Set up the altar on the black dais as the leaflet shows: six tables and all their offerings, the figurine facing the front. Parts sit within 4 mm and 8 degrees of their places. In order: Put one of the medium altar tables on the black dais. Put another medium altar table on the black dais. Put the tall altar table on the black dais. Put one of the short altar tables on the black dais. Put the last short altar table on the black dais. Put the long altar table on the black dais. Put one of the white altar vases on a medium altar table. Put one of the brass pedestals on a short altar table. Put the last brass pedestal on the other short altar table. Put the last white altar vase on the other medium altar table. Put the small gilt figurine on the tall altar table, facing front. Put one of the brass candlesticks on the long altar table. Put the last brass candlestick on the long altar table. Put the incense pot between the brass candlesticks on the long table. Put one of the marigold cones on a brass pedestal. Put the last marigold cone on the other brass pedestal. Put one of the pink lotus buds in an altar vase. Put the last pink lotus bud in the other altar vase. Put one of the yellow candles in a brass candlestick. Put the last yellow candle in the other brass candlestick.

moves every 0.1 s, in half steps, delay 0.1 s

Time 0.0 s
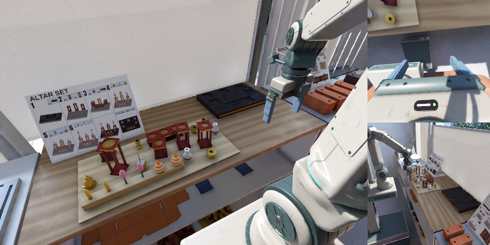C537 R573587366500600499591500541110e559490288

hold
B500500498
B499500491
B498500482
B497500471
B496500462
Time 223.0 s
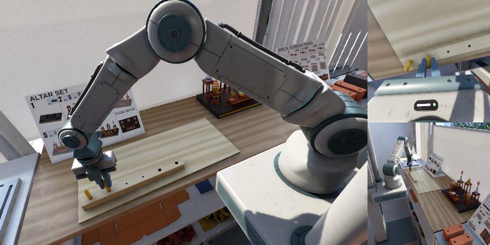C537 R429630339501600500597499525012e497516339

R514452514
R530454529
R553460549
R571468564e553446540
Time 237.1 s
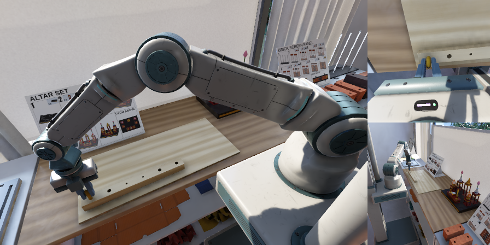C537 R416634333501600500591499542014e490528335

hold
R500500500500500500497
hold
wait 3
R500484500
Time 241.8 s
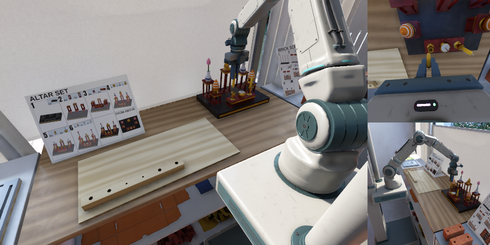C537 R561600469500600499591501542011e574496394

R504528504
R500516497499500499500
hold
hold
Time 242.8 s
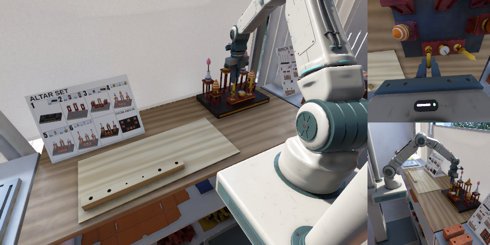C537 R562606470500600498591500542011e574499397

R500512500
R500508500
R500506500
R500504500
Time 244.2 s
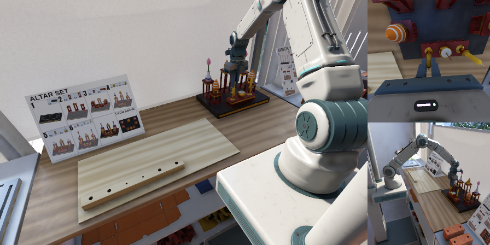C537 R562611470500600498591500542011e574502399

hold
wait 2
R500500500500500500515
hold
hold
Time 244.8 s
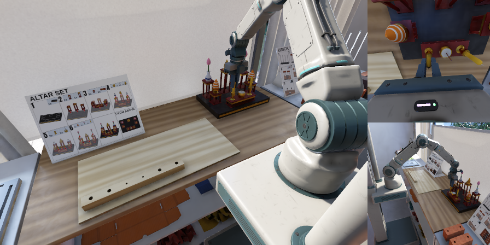C537 R562612470500600498591500542026e574502400

hold
hold
hold
hold
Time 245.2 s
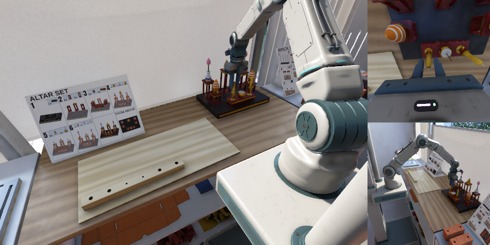C537 R562612470500600498591500542026e574502400

hold
hold
R500484500
R500466500
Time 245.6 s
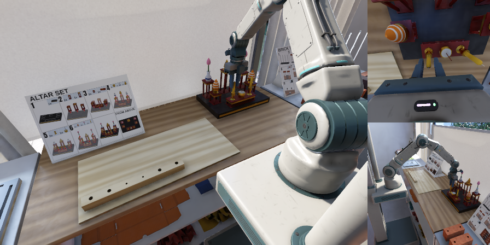C537 R562611470500600498591500542026e574502400

R501446496501502501500
R504440487500504500516
R512448459500514500500
R522466429500522500521
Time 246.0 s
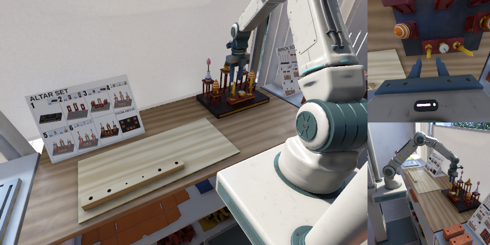C537 R562601468500600499591500540042e574497395

R529482405500530500500
R531492399500532500515
R528502399500532500500
R529504402500528500507
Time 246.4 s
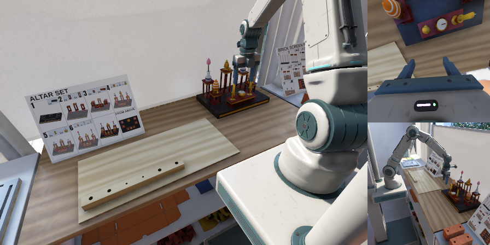C537 R568598450500600499598500521074e575486382

R524508415500522500500
R520508433500516500500
R515510456499510499500
R510510473
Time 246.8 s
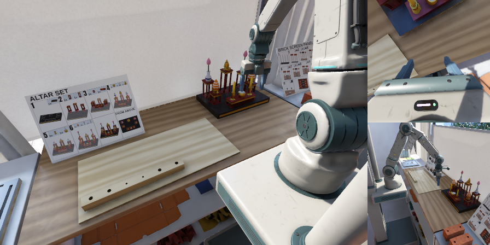C537 R572599434500600500600500506081e576480371

hold
R500502497
hold
hold
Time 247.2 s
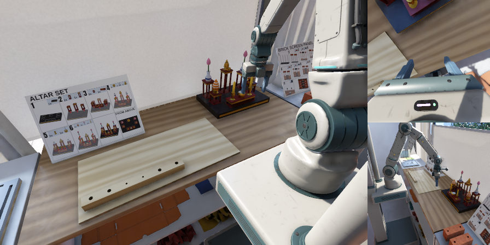C537 R573600431500600499600500505081e576479369

R500500500
hold
hold
hold
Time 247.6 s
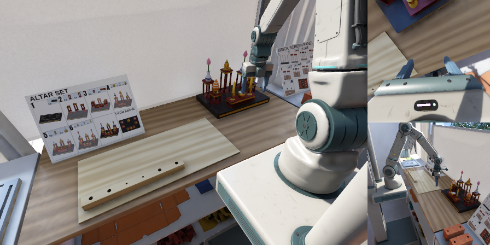C537 R573600431500600499600500505081e576479369

hold
hold
hold
hold
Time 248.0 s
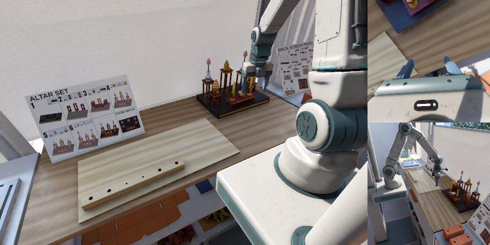C537 R573600431500600499600500505081e576479369

done
